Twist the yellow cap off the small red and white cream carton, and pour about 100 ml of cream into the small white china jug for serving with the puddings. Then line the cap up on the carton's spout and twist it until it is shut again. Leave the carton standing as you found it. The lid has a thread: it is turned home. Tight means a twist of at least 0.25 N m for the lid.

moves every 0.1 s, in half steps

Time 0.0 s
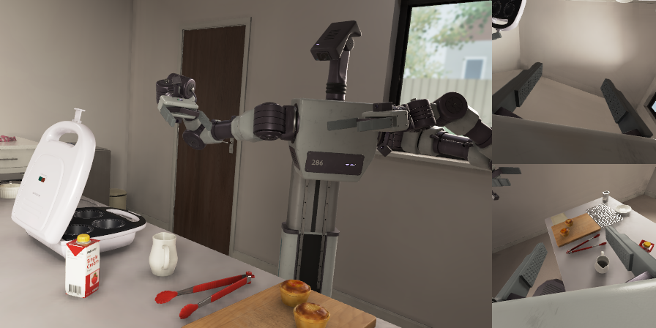C509 R464521548547537420416493447104e459534646 L559512496410516459540493409104e680525520

R502498502 L502498502500500500460
R500500500 L502500502498502500460
R498502498 L498502502498502498460
R494506489502502500500 L494506497497504491460
R489512480502506500500 L489510494494508487460
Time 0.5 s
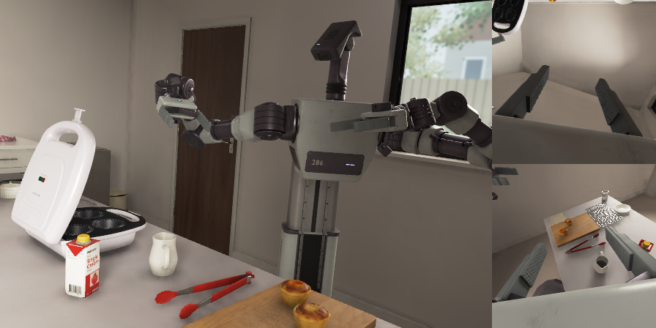C509 R463522547547537420415494447104e458534645 L558512495410518461538491408081e679524520

R480520471504508499500 L483516489490512482463
R475528464504510499500 L477524489487516478500
R468536457504512499500 L475526488484518473500
R463542452504516501500 L475530488482520473500
R457548449504518501500 L477528491482520473500
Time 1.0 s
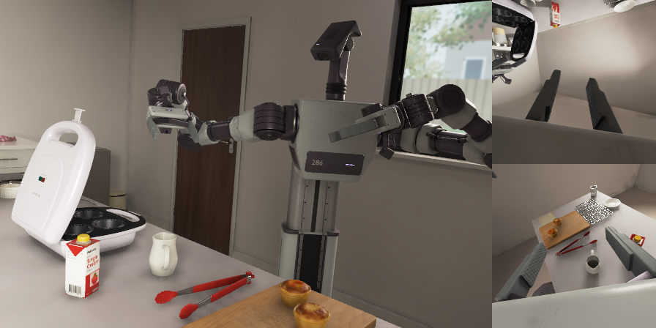C509 R456530536540540417411496455104e454535641 L552518492410532470522474406044e672521515

R457552451504520501500 L479530491484520471500
R457556451504522499500 L479530491482518471500
R456558455502522498500e491530476 L479530491482518471500
R456560455502522500500e492530474 L481530491482520473500
R456560457504524501500e493528477 L483530491484520473500
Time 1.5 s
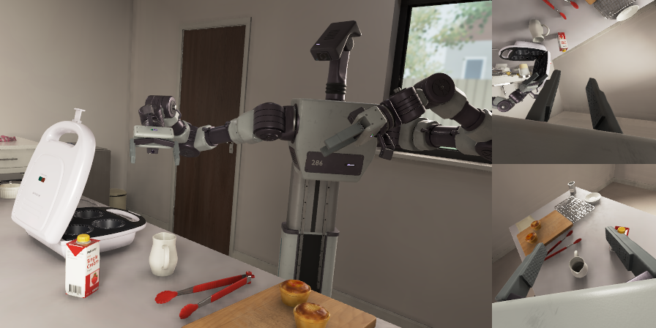C509 R443546522524542413404499473104e452541635 L545527488417552480494456410044e662513509

R458560457504526501500e495528477 L483530489484520471500
R458564459504526499500e496530475 L483530489482520471500
R458564459504524499500 L483528489482520473500
R457564461504524501500 L485528490482520473500
R457564461504526501500 L485528490482520471500
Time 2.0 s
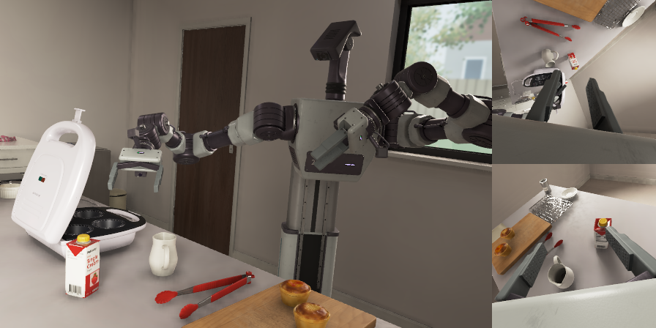C509 R432563510506546411400500494104e451548629 L541535485429569485466448421044e650504506

R459564462504526501500e497534469 L488528488484520471500
R459564462504526501500 L488528488484520473500
R461564464504526501500 L488526488484520473500
R464562468504526501500 L490526488482520473500
R468554473502524500500e503534468 L490524488482520473500e439458505
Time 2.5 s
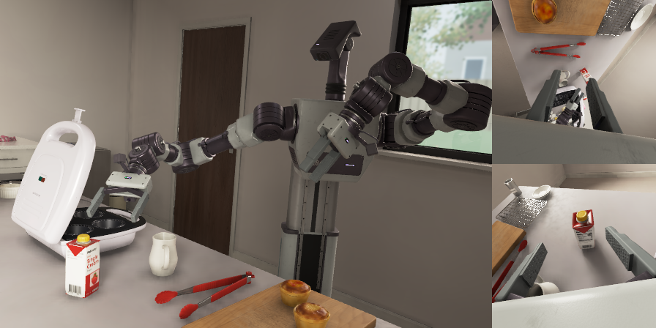C509 R422580500486549414401500516104e450555621 L537543481445582486440450437044e636494505

R473544478502520500500e504532470 L491522491485516476500e446454510
R480534483502516500500 L493516493489512480500e454462509
R487524490502512500500 L497510495492510487500e465476507
R493514495500508500500 L500506498493508491500
R496506497 L502502498
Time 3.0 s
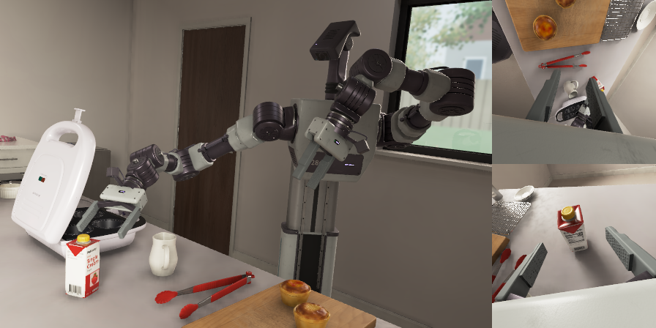C509 R417587496477550416404500526104e451560616 L535547478456588484428454448044e626486506

hold
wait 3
R504496503 L503498505
R503494505 L503498507
hold
R503496505 L503498505
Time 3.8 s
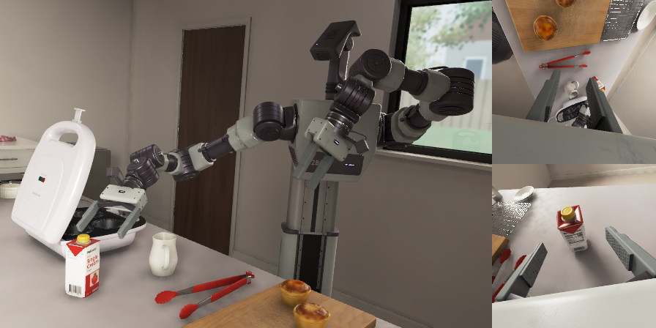C509 R417587496477550416404500527104e451560616 L535547479456588484428454448044e625486507

hold
hold
R502498500
R501506494
R498518484
R495538467
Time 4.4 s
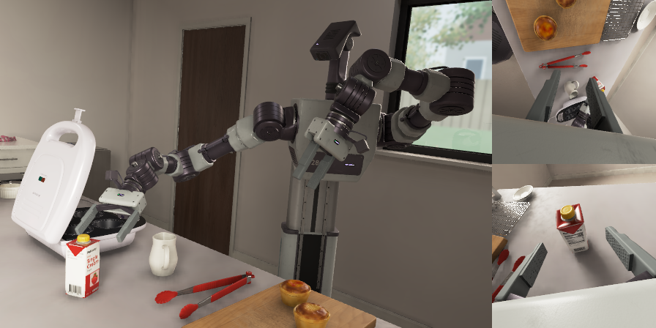C509 R417589495477550416404500526104e451561615 L535547479456588484428454448044e626486507

R491556450e497526449
R488564442e499532437
R488562444e502530436
R489552452
R491538462
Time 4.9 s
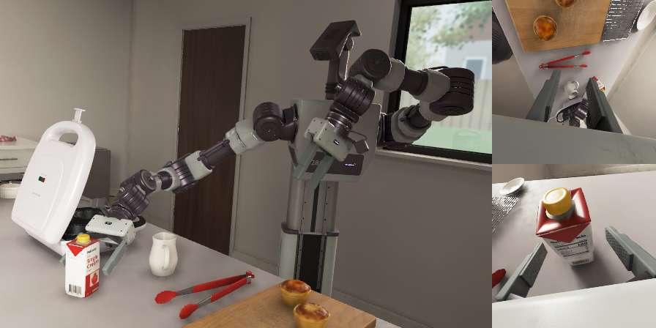C509 R414604481477550416404500526104e451568601 L535547479456588484428454448044e626486507

R495522477e505516464
R498512488e508518475
R501504496
hold
hold
hold
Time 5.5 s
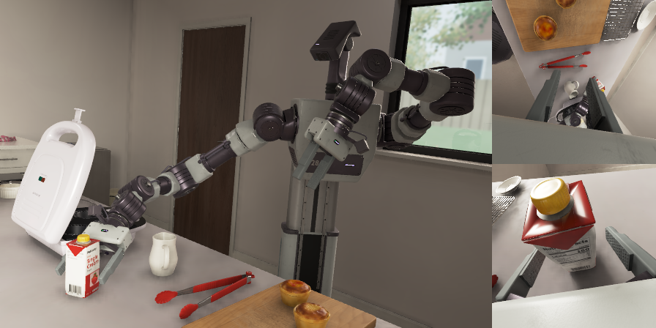C509 R413608477477550416404500526104e452570596 L535547479456588484428454448044e626486507

R502498502500500500460
R502498502500500500460
R502496502500500500460
R504496503500500500460
R504496503500500500461
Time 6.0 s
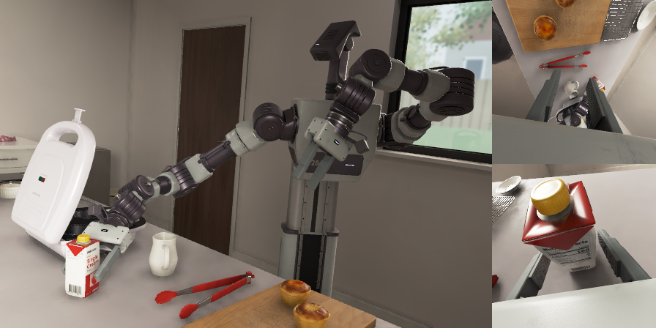C509 R413608477477550416404500526073e452570596 L535547479456588484428454448044e626486507

R502498502
hold
hold
hold
hold
